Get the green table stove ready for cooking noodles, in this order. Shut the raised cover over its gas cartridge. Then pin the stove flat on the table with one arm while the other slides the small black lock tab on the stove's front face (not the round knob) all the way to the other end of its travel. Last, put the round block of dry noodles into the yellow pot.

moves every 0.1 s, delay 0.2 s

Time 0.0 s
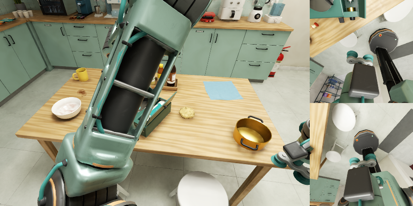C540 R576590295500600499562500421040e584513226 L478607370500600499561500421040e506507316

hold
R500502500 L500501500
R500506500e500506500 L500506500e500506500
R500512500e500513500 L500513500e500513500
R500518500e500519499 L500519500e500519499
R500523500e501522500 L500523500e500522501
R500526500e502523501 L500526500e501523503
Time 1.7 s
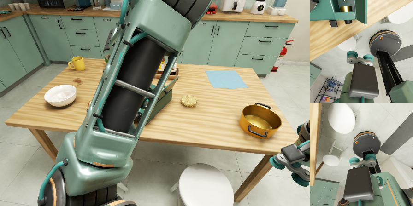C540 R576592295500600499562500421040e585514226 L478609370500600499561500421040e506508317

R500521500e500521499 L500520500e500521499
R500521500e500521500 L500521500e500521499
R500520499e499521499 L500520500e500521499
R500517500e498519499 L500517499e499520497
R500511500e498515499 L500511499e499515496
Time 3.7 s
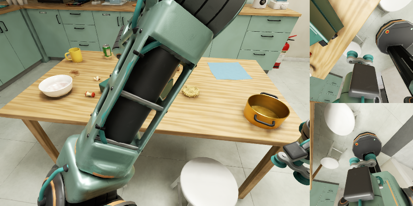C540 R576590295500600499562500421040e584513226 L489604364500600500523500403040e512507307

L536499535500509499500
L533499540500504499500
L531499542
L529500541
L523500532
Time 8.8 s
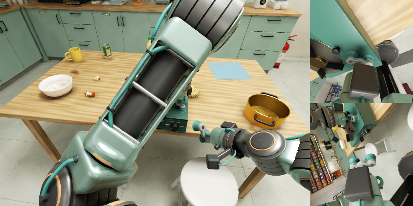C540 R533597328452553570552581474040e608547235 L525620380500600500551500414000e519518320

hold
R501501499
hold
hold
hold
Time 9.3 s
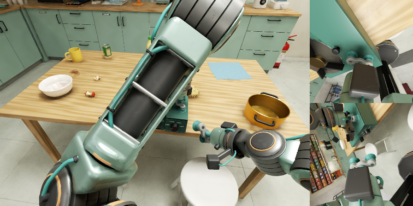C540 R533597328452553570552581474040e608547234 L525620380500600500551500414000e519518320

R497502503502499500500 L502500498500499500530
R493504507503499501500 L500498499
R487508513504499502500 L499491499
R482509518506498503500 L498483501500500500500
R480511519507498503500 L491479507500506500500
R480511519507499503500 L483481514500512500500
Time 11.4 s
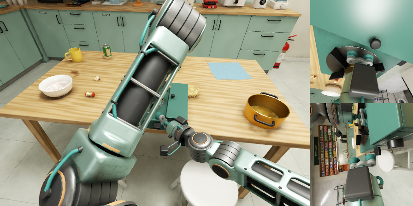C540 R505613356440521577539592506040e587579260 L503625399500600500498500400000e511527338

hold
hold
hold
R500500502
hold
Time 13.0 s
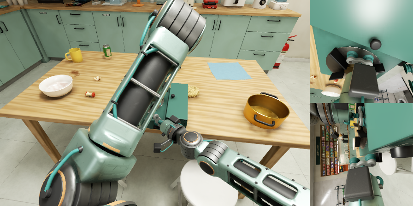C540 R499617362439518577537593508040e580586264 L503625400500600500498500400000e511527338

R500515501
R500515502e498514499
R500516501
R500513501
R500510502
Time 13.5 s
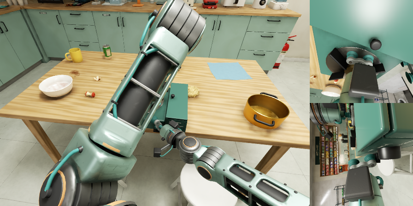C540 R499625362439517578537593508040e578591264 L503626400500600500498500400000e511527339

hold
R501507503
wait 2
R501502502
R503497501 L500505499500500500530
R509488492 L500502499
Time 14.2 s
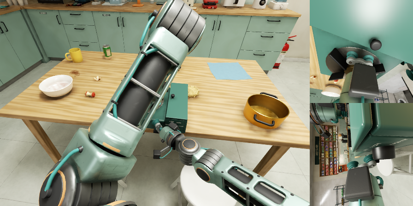C540 R499627362439517578537592509040e578593264 L503626400500600500498500400000e511527339

R516481481 L500497499
R525476472499501499500e538479481 L500489499
R531477467497503498500 L501480499
R535478465495505496500 L502470497500499500500e498486489
R537478466493507494500 L507464494500497500500
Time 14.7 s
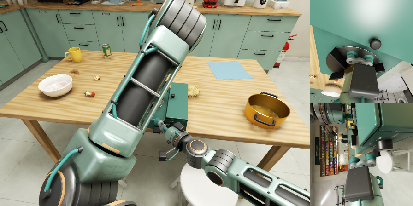C541 R505620355440519578538592507040e588586259 L503624399500600500498500400040e511526337

R537478466491509493500 L520473483500492500500
R538478466491509493500 L532487472500487500500
R538479467491509493500 L539497466500485500500
R539478467491509493500 L539501466499485500500
R538478467491509492500e512455467 L531508473499488500500
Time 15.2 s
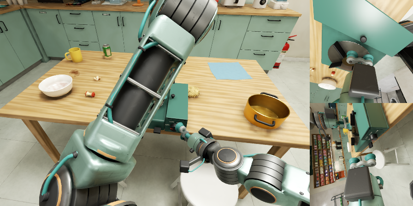C540 R522610339452532581546589492040e605566245 L508612394500600500506500400040e513518327

R538478467491509492500e508456466 L521515481500491500460
R537479467490510493500e504456465 L511519490
R538479467490510493500e501457463 L504519497
R538478467491510492500e499460462 L501514500
R536479468491509492500 L500507500
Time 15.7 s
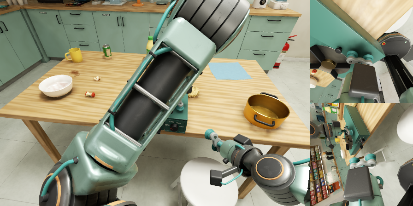C540 R544599321472551581554578469040e611544228 L524617380500600500528500404040e520518318

R528484475492507494500 L500505500
R519490485495505497500
R509496494497503498500
hold
hold
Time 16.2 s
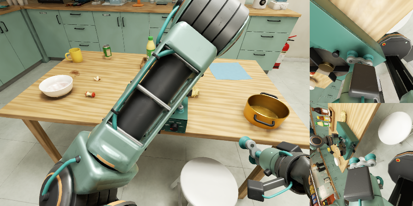C540 R560590307488563577557568453040e611529212 L525619381499600500527500404000e521519320

R501500501
L499504501
L497503503
L493501506500502499500
L483501513500505499500
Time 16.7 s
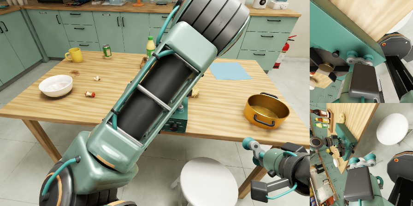C540 R560589306490564576557566451040e610528211 L525619381499600500527500404000e521519320

L473501522500509500500
L466501527500511499500
L466501528500511500500
L470501525500511500500
L473501523499511500500
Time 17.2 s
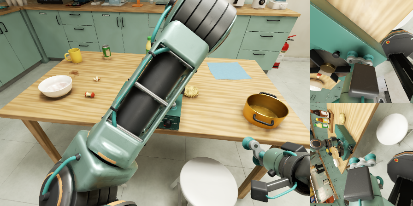C540 R560589307490564576557566451040e610528212 L516619387500600500518500402000e517520325

L472502524499512499500
L470502526499513499500
L470502526499513499500
L470502526499513500500
L470502525499512500500
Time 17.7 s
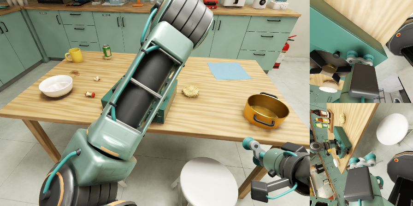C540 R560589306490564576557566451040e610528212 L503619397500600501500501400000e511523335

L471502523499511500500
L477502519499509500500
L484502514499506500500
hold
L495502505
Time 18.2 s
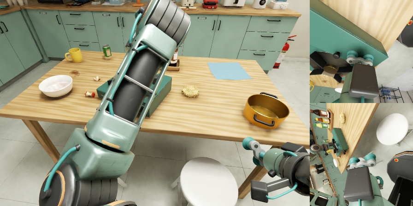C540 R560589306490564576557566451040e610528212 L490619407500600501482501402000e503527343

hold
hold
L498500502499501500530
L500498500
L500491499
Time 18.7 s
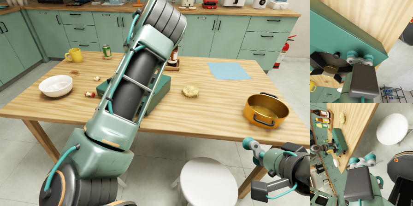C540 R560589306490564576557566451040e610528212 L489619409500600501480501402000e502528345

L502483500499500499500
L511478505500495498500
R500500499 L522479510501489498500
L530487514502485497500
L534496516502484497500
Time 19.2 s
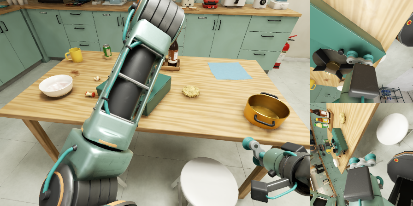C540 R561589306490564576557566451040e610528211 L492612409501600501484501401040e501524342

L535500517502483496500
L535500517502482496500
L534499516503482496500
L535499516503483496500
L535500516503483496500
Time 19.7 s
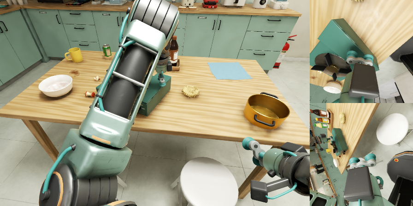C540 R560590306490564576557566451040e610528211 L509610418506600505515504401040e499525344

L535500516502482496500
L535500517502482496500
L535500516503483496500
L535500516503483496500
L535501516503483496500
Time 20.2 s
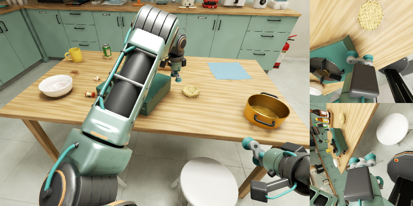C540 R560590306490564576557566451040e610528211 L528610427509599511545506411040e500532348

L535504517503483496500
L535510517502483497500
L529521514502487497500
L521531510502492498500
L512528505
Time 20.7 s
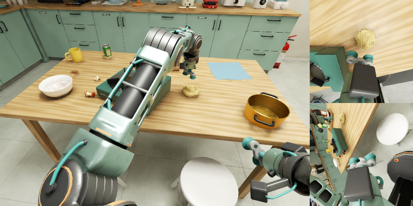C540 R560590306490564576557566451040e610528211 L546613435510598518570506429040e504545353

L506519502
L502509501
hold
hold
hold
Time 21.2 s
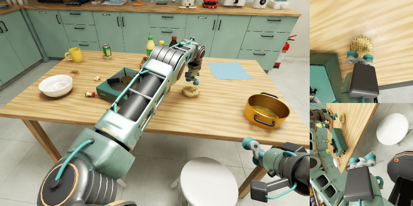C540 R560590306490564576557566451040e610528211 L550624437510597520574506432040e508557356

L500504499
L500510499
L499518498
L499522498500500500460
L499521498
L499517498
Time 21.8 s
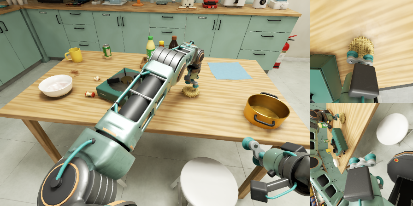C540 R560590306490564576557566451040e610528211 L550629437510597520573506432040e508558356

L500514499
L500511500
L500508500
L500505500
hold
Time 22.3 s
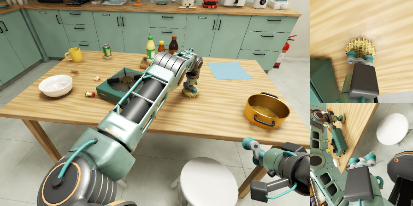C540 R560590306490564576557566451040e610528211 L550637436510597520573506432000e509562357

hold
hold
R500500500
hold
hold
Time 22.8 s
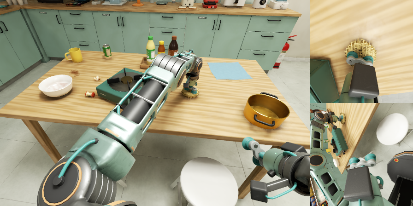C540 R560590306490564576557566451040e610528211 L550638436510598519573506432000e509563357

L500499501
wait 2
L500492501
L502482500
L512471493502503498500
L522465485503505497500
L532463479504508497500
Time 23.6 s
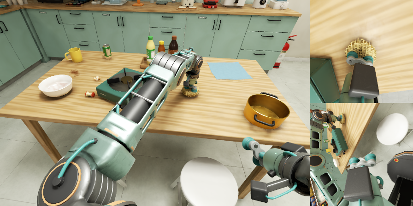C540 R560590306490564576557566451040e610528211 L550636436510598519573506432000e509561357

L537465476505509497500
L540468474505509496500
L541470473504509496500
L543476472504509496500
L546483470504509496500
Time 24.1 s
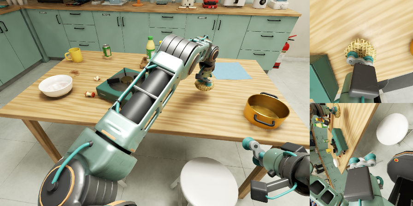C540 R560590306490564576557566451040e610528211 L566617426518596523564507424000e515546348

L548493469504509496500
L549498469504508496500
L549500469504508496500
L548500468504508496500
L548501468504508496500
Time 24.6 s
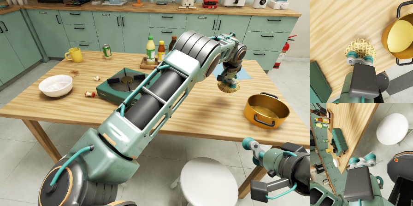C540 R560590306490564576557566451040e610528211 L587610412526593525553508415000e524543338

L548501469504507496500
L549501469504507496500
L547500470504507496500
L536500477503506497500
L523500486502504498500
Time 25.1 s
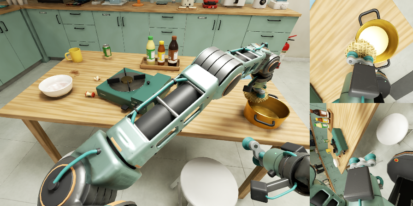C540 R560590306490564576557566451040e610528211 L612610395534590526541511410000e535550330

L511500494501502498500
hold
hold
hold
L500506501
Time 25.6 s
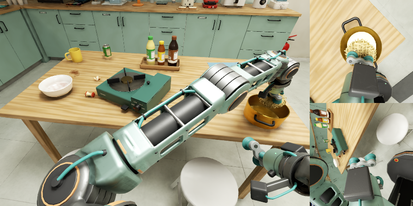C540 R560590306490564576557566451040e610528211 L626610387538589526535512407000e539557328

L500514501501500499500
L501525501
L501533500
L501538500
L501536501
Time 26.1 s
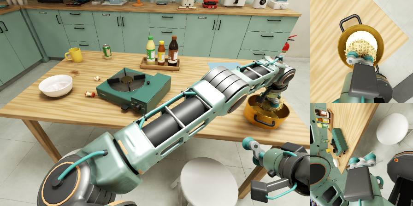C540 R560590306490564576557566451040e610528211 L626618387539589526535512407000e540559328

L501527501
L501518500
L501510500
L501506500
hold
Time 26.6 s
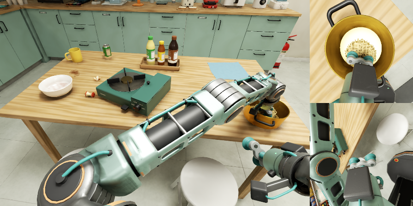C540 R560590306490564576557566451040e610528211 L626632387539589526535512407000e541568329

hold
hold
L500500500500500500530
hold
hold
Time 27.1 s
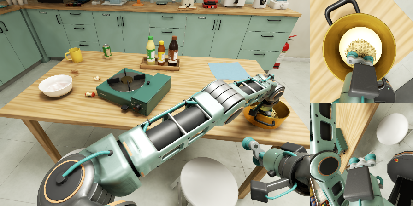C540 R560590306490564576557566451040e610528211 L626633387539588526535512407000e541569329

hold
hold
hold
L499495499
L497487498
L494473496
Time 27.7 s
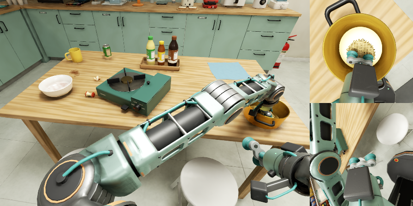C540 R560590306490564576557566451040e610528211 L626633387539588526535512407040e541569329

L490460493
L486452491
L482450488500500500500e490448481
L477451485e488447477
L472453482
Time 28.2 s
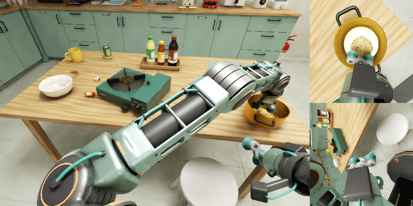C540 R560590306490564576557566451040e610528211 L622618384539588526535512407040e539551325

L474461483
L480473487
L489486493
L496495498
hold
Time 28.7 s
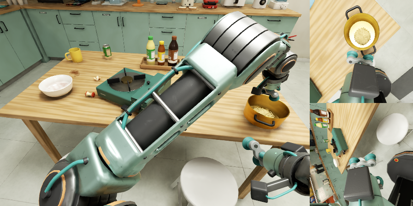C540 R560589306490564576557566451040e610528211 L611597376540588527535512407040e532527313

hold
hold
hold
hold
hold
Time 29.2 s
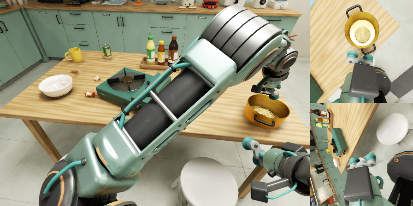C540 R560589306490564576557566451040e610528211 L609596376539588526535512407040e531526312

hold
L500500499
hold
L500500500
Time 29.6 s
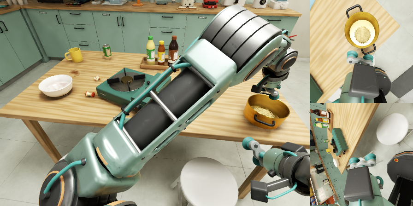C540 R560589306490564576557566451040e610528211 L609596376539588526535512407040e531526312

done
